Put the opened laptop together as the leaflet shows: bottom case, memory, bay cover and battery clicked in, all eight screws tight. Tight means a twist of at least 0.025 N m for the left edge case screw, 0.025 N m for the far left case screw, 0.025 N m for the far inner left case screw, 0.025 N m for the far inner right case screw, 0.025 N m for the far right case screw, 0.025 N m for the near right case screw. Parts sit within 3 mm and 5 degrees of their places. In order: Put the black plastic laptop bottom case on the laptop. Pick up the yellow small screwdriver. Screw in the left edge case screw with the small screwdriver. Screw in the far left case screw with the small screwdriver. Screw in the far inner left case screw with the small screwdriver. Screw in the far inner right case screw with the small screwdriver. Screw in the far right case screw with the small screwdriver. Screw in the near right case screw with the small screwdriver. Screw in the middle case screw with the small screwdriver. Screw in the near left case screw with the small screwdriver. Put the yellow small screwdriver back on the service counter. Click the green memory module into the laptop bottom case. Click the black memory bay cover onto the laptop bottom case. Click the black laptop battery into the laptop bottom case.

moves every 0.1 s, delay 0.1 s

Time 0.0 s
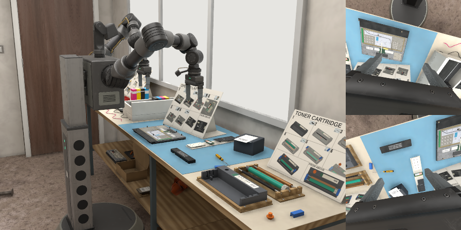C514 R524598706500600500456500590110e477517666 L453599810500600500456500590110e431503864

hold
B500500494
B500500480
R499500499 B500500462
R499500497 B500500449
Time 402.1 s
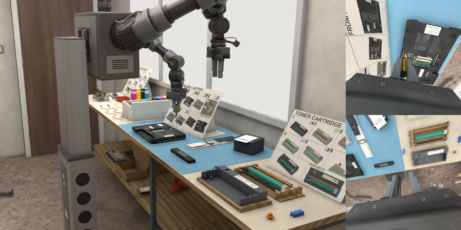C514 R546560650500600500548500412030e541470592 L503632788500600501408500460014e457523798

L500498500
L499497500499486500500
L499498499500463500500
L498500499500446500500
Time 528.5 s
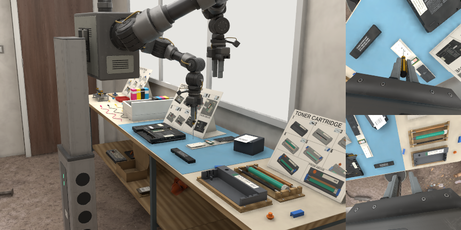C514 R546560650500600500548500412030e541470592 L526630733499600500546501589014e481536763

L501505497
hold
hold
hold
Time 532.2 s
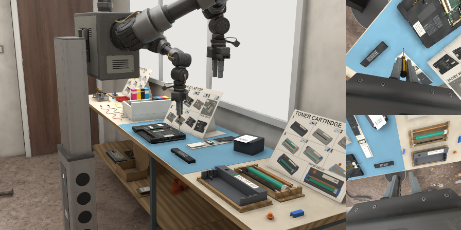C514 R546560650500600500548500412030e541470592 L504623735501600500546499589014e473528780

L447503508
L452505507500499501500
L459508506
L464510505500499500500
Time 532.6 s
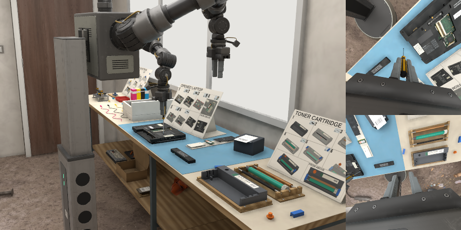C514 R546560650500600500548500412030e541470592 L482624738500600500544500590014e464530790

L472510504
L480509504
L488507502
L493504501
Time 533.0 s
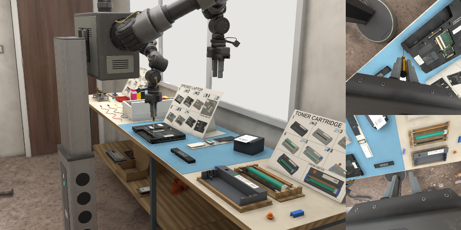C514 R546560650500600500548500412030e541470592 L471628740500600500544500590014e459534794

L497502500
hold
hold
hold
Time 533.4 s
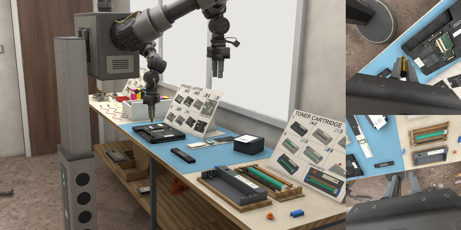C514 R546560650500600500548500412030e541470592 L469629740500600500544500590014e458535795

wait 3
L499501500
L499503501
hold
L500502500
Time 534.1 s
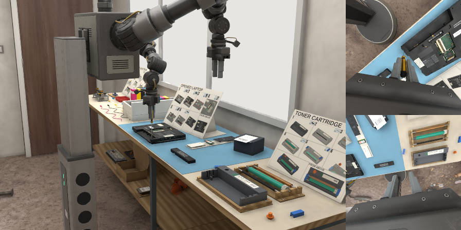C514 R546560650500600500548500412030e541470592 L469630741500600500544500590014e458536795

hold
L500501500
hold
hold
L500500500
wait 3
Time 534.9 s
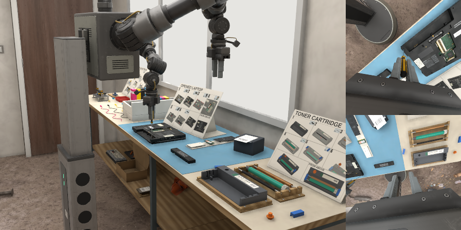C514 R546560650500600500548500412030e541470592 L469630741500600500544500590014e457536795

hold
L500500500
L500501500
hold
L500501500
hold
L500501500
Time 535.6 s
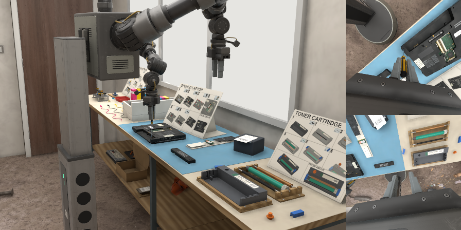C514 R546560650500600500548500412030e541470592 L469631741500600500544500590014e457537795

hold
L500501500
hold
hold
